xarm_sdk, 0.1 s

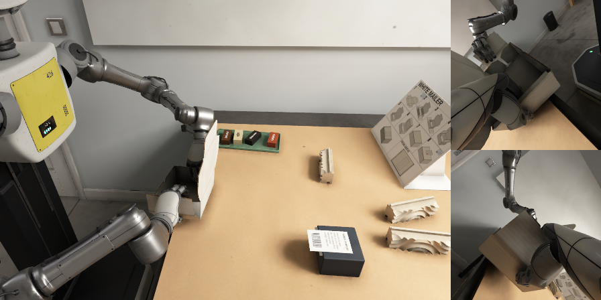R 514 -113 104, 20 63 -75, -7 77 63, 48, tips 13 18 134, 25 82 135, 7 82 136, -11 82 131. L 533 127 26, 13 -5 -99, 19 98 -2, 3, tips 17 -40 133, 22 -61 133, 6 -59 134, -11 -57 130. Base. Camera 736 -812 805, -9 82 -56, 100 9 -2
right.set_servo_cartesian([514.2, -112.6, 103.7, 139.7, 11.5, 175.4])
right.set_gripper_position(391)
right.move_thumb(13.2, 18.1, 134.3)
right.move_index(24.7, 81.8, 135.2)
right.move_middle(6.6, 82.1, 135.6)
right.move_ring(-11.2, 81.8, 131.1)
left.set_servo_cartesian([533.1, 126.8, 26.0, -178.7, 7.8, 169.2])
left.set_gripper_position(26)
left.move_thumb(17.0, -40.4, 132.8)
left.move_index(22.4, -60.5, 133.0)
left.move_middle(6.2, -59.0, 133.6)
left.move_ring(-10.8, -56.6, 130.2)
base.move(0.0, 0.0, 0.0)

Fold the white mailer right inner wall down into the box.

right.set_servo_cartesian([511.4, -133.2, 128.2, 132.1, 11.3, 174.9])
right.set_gripper_position(287)
right.move_thumb(14.5, 27.7, 133.1)
right.move_index(24.7, 77.3, 134.2)
right.move_middle(6.6, 78.3, 134.5)
right.move_ring(-11.2, 77.5, 131.1)
left.set_servo_cartesian([531.6, 125.7, 17.0, -178.8, 7.3, 169.2])
left.set_gripper_position(4)
left.move_thumb(21.1, -75.4, 114.7)
left.move_index(21.6, -43.7, 126.3)
left.move_middle(6.1, -51.3, 130.3)
left.move_ring(-11.0, -54.0, 129.3)
